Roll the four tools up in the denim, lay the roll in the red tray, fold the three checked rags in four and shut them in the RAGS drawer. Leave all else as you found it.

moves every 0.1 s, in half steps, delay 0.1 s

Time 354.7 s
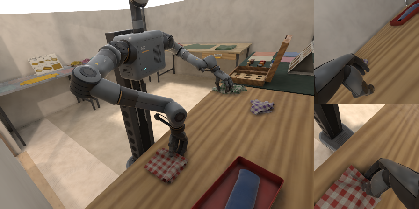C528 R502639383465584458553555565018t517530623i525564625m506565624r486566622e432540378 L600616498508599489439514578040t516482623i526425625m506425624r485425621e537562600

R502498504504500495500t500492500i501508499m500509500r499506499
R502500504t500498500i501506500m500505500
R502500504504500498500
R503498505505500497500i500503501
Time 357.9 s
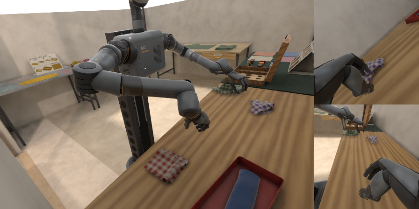C528 R528612400472587540593515533037t517520623i526573624m506573624r485573621e437537377 L629620500519595476440530574035t517479624i526428624m506427625r485427621e547563594

R531490513524524499500 L520506504497498497500
R531490513524522499500 L521504502497498497500
R531492513524524497500 L520506501497498497500
R531492513524524497500 L519506503495498496500
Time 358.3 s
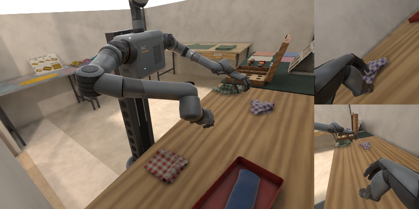C528 R535609403481578559598510518037t517520623i526573624m506573624r485573621e438540378 L633621501520594474440533573035t517479624i526428624m506427625r485427621e548563593

R531492513524524497500 L517506501
R531492513525522495500 L517506501497498497500
R531494516525522495500 L517504501498498496500
R531496516525522495500 L517506501498498496500
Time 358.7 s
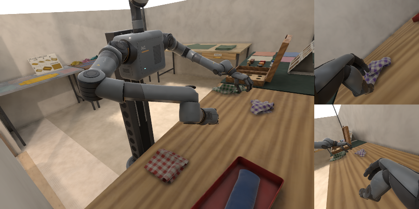C528 R543607407495566575600505502037t517520623i526573624m506573624r485573621e438544378 L637622501523593472440536571035t517479624i526428624m506427625r485427621e549564591

R532496514526522493500 L517506501497500497500
R531498516525522492500 L517506501497500497500
R530500515525522492500 L517504501497498497500
R525500513521518494500 L511504499497498497500
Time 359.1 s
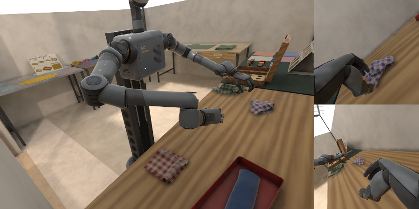C528 R550605410511551585599502486037t517520623i526573624m506573624r485573621e438550380 L641622501525592470441539570035t517479624i526428624m506427625r485427621e551565590

R518502510514512496500 L507506501
R510500506508506496500 L504504501498500499500
L502502501
hold
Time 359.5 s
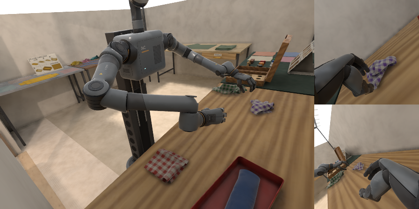C528 R554604412519542589598500479037t517520623i526573624m506573624r485573621e438555381 L643623501526591469441541569035t517479624i526428624m506427625r485427621e551565589

hold
L512504495506496505500t500497500i500501501m500504500r500503500
L529508490512492510500t500495500i500503501m500506500r500505500
L544512485517490517500t500495500i500504500
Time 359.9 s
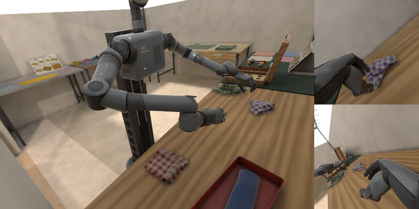C528 R554604412519542589598500479037t517520623i526573624m506573624r485573621e438555381 L645623501525593472438537569033t517478624i526428625m506429625r485429621e552566588

L553516484522488521500i500502499m500501499r500503500
L551518486520488520500t501490498i500506499m500503499
L541522485519488518500t500498500i500501500m500501500
L529524488516490516500t500493498i500504499m500503499
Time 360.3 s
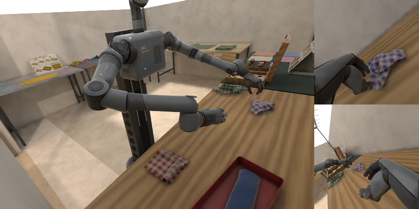C528 R554604412519542589598500479037t517520623i526573624m506573624r485573621e438555381 L655627498512598487428518567020t517470623i525433624m506433624r486433621e562565577

L522526490512490513500t499504501i500499501m500499501
L515534492512490510500
L511538493511490509500i500499501m500499501
L508536496506494508500
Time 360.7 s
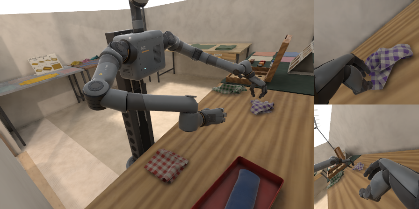C528 R554604412519542589598500479037t517520623i526573624m506573624r485573621e438555381 L659632497504600496423505563021t517471623i525433625m506433625r486433621e568567566

L505530497505496504500
L503524497502498501500
L500520500
L500516500
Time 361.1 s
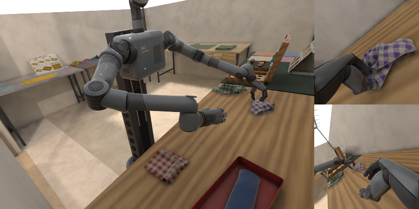C528 R554604412519542589598500479037t517520623i526573624m506573624r485573621e438555381 L660639496499600500420500561023t516473624i525433625m506433625r486433621e569569560

L500514500
hold
L499512502i500499500
Lt501501500
hold
Li500499500
hold
Lt501497500i500502500m500504499r500503500
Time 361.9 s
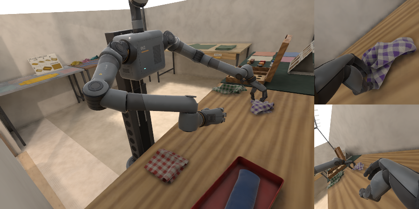C528 R554604412519542589598500479037t517520623i526573624m506573624r485573621e438555381 L660640496500600500421500561023t516473623i525434625m506433625r486433621e569570559

Lt500495500i500504500m500505499r500505500
Lm500504500
L499512502500500500500t500498500i500501500m500501500r501506500
L500510503498500499500t501494498i500503499m500502499r500505500
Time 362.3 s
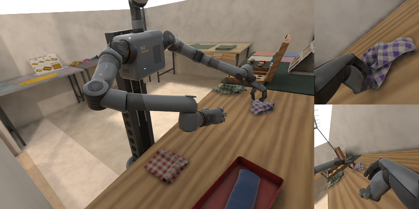C528 R554604412519542589598500479037t517520623i526573624m506573624r485573621e438555381 L660640496500600500421500561017t516470624i525437625m506438625r486437621e569570559

Lt501490498i500505499m500503499r500505500
Lt501491498
L499510502498500499500r500501500
Lt501497499i500502499m500501500r500501500
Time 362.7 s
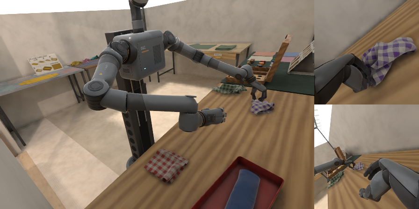C528 R554604412519542589598500479037t517520623i526573624m506573624r485573621e438555381 L660640496501600499421501561005t517462622i525441624m506440624r487443621e569570559

L497508503i500501500m500501500r500501500
Lt500500501
Lt500502501i500499501r500501500
Lr500501500
Lt500501500i500500501m500501500r500502500
Lt501493498i500504499m500503500
Lt502484494i499509497m500506498
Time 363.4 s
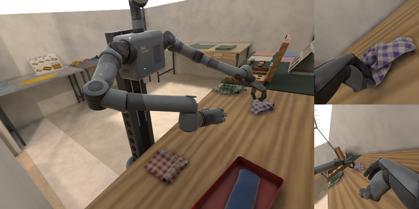C528 R554604412519542589598500479037t517520623i526573624m506573624r485573621e438555381 L660640496501600498421502561002t517461622i524443624m506442624r487445621e569570560

Lt502481492i499511495m500506497r500501500
Li499511496m500505498r500501500
hold
Lr500501500
Lt503487495i499510496m500504499r500501500
Lr500501500
Li499511496r500501500
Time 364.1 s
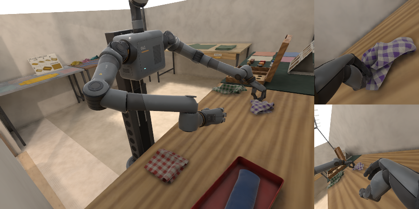C528 R554604412519542589598500479037t517520623i526573624m506573624r485573621e438555381 L660641496501600498421502561000t517453620i524445623m506447623r487447621e569570560

L499502502t503486494m500505499r500502500
L499496502m500505498
L500486503i499513495r500502500
L502478501t503485493m500505498
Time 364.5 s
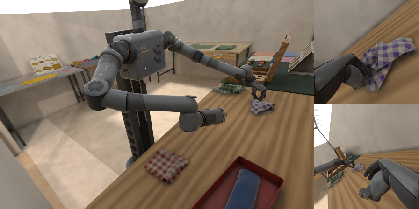C528 R554604412519542589598500479037t517520623i526573624m506573624r485573621e438555381 L660640496501600498421502561000t517453620i524445624m506447623r487449621e569570560

L500474500m500505498
L500476500r500501500
L500480500r500499500
L500486500
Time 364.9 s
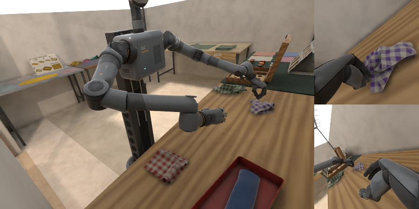C528 R554604412519542589598500479037t517520623i526573624m506573624r485573621e438555381 L660634496501600498421502561000t516453620i524445624m506448624r487450621e569568562

hold
Lt503488495i499511496
Lt501495498i499506498m500502499
Lt500503500i500502499m500500501
L498502499500498500500t500506501i500499500m500499501r500499500
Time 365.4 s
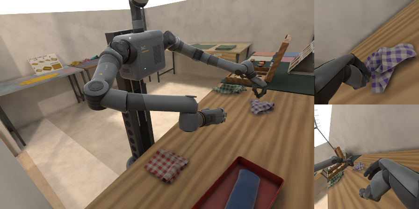C528 R554604412519542589598500479037t517520623i526573624m506573624r485573621e438555381 L660633496501600498421502561000t516454621i524445624m506448624r487449621e569567563

L497500500500494500500t500512502i501494501m500493501r499493501
L494498500500488500500t500521503i502483502m500482502r499486501
L490496502500482500500t500526502i502478501m500480500r498475500
L487496502500478500500i502482499m500485499r498481499
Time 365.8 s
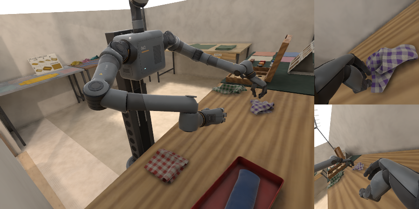C528 R554604412519542589598500479037t517520623i526573624m506573624r485573621e438555381 L659632496501600498417502555019t517470623i525434626m506435626r486439622e569568564

L487498502500476500500i501491499m500489499r499488499
L489500501500478500500r500495499e492508506
L489504501500478500500t500501500m500497500e493506505
L489504504502478501500e493510502
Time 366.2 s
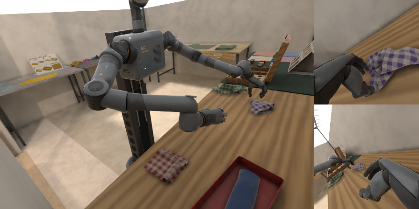C528 R554604412519542589598500479037t517520623i526573624m506573624r485573621e438555381 L657631496501600498409502542047t516485624i526421625m506422625r485423621e566570566

L487510502502480501500i500501500
L489514501500480500500
L490518499500482500500
L492522501502484501500
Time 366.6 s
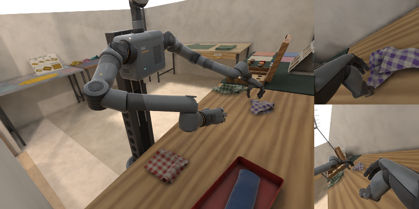C528 R554604412519542589598500479037t517520623i526573624m506573624r485573621e438555381 L654633497501600499403501526047t516485624i526422625m506422625r485421621e564573565

L496522502502490501500
L497520500
L499518502
L499518502500500500500
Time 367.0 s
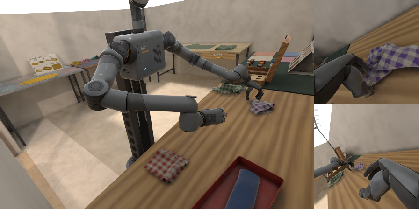C528 R554604412519542589598500479037t517520623i526573624m506573624r485573621e438555381 L653637497501600500402501520047t516485624i526422625m506422625r485421621e563576564

L498516499
L498514499
L500512500
L500510500
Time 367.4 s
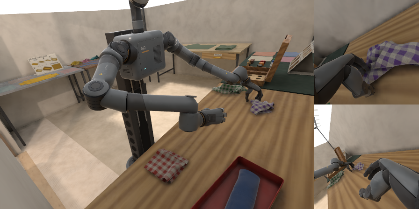C528 R554604412519542589598500479037t517520623i526573624m506573624r485573621e438555381 L653640497501600500402501520047t516485624i526422625m506422625r485421621e563577563

hold
Li500499500
hold
Lt501500500
Lt501497500i500503500m500503500r500502500
Lt501495500i500505500m500505500r500505500
Lm500505500
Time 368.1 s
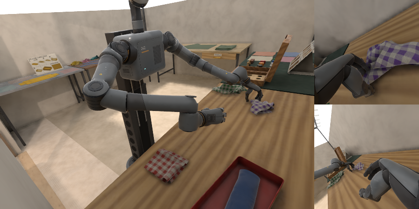C528 R554604412519542589598500479037t517520623i526573624m506573624r485573621e438555381 L653640497501600500402501520045t517485624i526423625m506423625r485422621e563577562

Lt500495500i500505500m500505500r500504500
Lt500495500i500505500m500505500r500504500
Li500505500m500505500r500504500
Lt500495500i500505500m500505500r500504500
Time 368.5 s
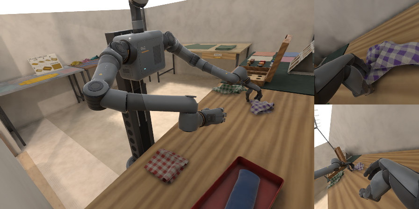C528 R554604412519542589598500479037t517520623i526573624m506573624r485573621e438555381 L653640497501600499402501520035t517481624i526429625m506430625r485428621e563577562

Lt500495500i500505500m500505500r500504500
Lt500494500i500505500m500505500r500504500
Lt500494500i499505500m500505500r500504500
Lt500493500i499505500m500505500r500504500
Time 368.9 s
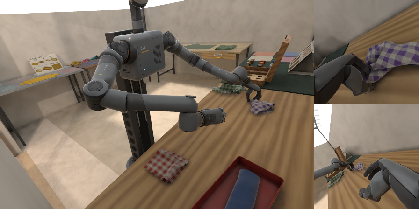C528 R554604412519542589598500479037t517520623i526573624m506573624r485573621e438555381 L653640497501600499402501520025t516477624i525434625m506436625r486433621e563577562

Lt500493500i499506500m500505500r500504500
Lt500492499i499506500m500505500r500504500
Lt501492499i499506500m500505500r500504500
Lt501492500i499506500m500506500r500504500
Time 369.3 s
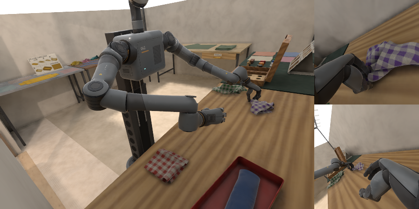C528 R554604412519542589598500479037t517520623i526573624m506573624r485573621e438555381 L653640497501600500402501520015t516472624i525440625m506441625r486437621e563577562

Lt500495500i499507500m500506500r500504500
Lt500495500i499507500m500506500r500504500
Lt500494499i499508498m500506499r500504500
Lt500494499r500504500
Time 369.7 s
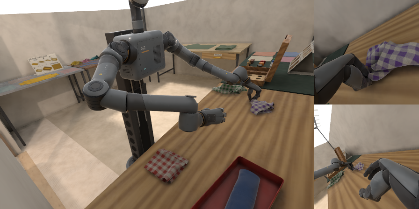C528 R554604412519542589598500479037t517520623i526573624m506573624r485573621e438555381 L653640497501600499402501520000t517464624i524448626m506449625r487443621e563577562

Lt500495500r500504500
Lt501489496i499507497m500503498r501508500
Lt502479492i499513495m500507497
Lt504471487i499517492m500509495
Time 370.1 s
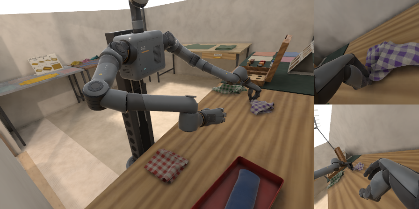C528 R554604412519542589598500479037t517520623i526573624m506573624r485573621e438555381 L653640497501600499402501520000t516463624i524451624m506451625r487450621e563577562

hold
L500508503
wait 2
L500498503
L499488502500504500500
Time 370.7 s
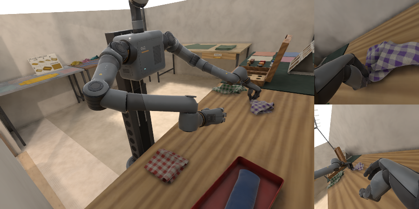C528 R554604412519542589598500479037t517520623i526573624m506573624r485573621e438555381 L653640497501600500402501520000t514461623i524452624m506451625r487453621e563577562

L499476502500508497500
L497466500500508497500i499515493
L497460500498508499500
L497460500498508499500
